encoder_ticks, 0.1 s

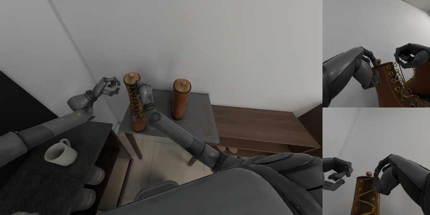R joints 10 18 -35 114 97 37 -66, 619 -14 251, 93 34 -17, 28 -32 90, 0, tips 17 38 108, 24 51 109, 6 45 65, -13 42 58. L joints 54 57 -78 81 38 47 53, 655 76 240, 22 -88 -42, -38 32 -87, 2, tips 17 -33 107, 25 -60 109, 6 -44 75, -13 -40 67. Torso joints 633. Base. Camera 125 -21 629, 62 -17 -76, -27 -96 0
2165,2248,1644,3340,3157,2472,1294,0,17,38,108,24,51,109,6,45,65,-13,42,58,2668,2697,1155,2969,2484,2583,2646,2,17,-33,107,25,-60,109,6,-44,75,-13,-40,67,633,0,0,2048

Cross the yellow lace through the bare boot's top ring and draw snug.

2168,2243,1642,3335,3155,2473,1294,0,18,43,105,24,47,106,6,45,65,-13,41,59,2609,2698,1216,3015,2522,2551,2558,3,17,-32,107,25,-60,109,6,-44,75,-13,-40,67,633,0,0,2048
